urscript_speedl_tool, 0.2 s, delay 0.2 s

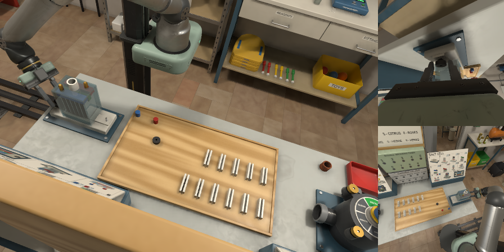R -376 700 571, 54 73 -42, 62 0 79, 36. Base. Camera 757, 10 81 58, 99 -13 0

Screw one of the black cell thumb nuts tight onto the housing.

speedl(in_tool([0.001, -0.001, 0.003, -1.44, -0.01, -1.54]), a=5)
rq_move(172)
set_base([0.000, 0.000, 0.00])
